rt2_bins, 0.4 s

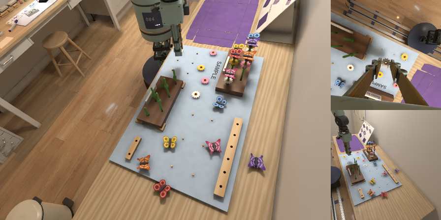R 581 200 953, -2 2 -100, -100 5 2, 35. Base. Camera 1292 277 1531, -53 -17 -83, -7 99 -15

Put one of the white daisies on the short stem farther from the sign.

0 207 96 157 127 127 126 207 128 128 128
